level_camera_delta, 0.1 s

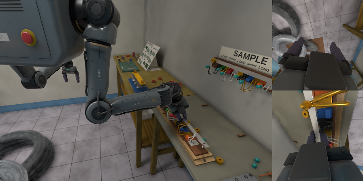R 259 504 640, 41 91 10, -88 42 -22, 21. L -526 475 1086, 0 100 0, 99 0 -15, 94. Base. Camera 1387, 0 46 89, 100 0 0

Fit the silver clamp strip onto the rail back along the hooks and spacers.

R499501501500500500480 L501500500 B500500500
